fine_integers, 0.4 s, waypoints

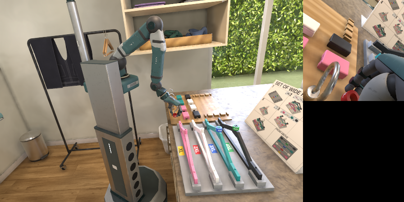R 163 -355 57, 0 0 -100, 24 -97 0, 18, tips 15 29 124, 22 61 125, 4 64 126. Base. Camera -733 -844 603, 73 56 -39, 57 -82 -10
16255,-35544,5717,31150,3862,-64,1828,1534,2932,12434,2156,6094,12523,371,6427,12555,0,0,0

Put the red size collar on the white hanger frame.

15994,-35881,10845,31207,3662,-71,381,1557,3784,12192,2097,5643,12327,394,6027,12429,0,0,1
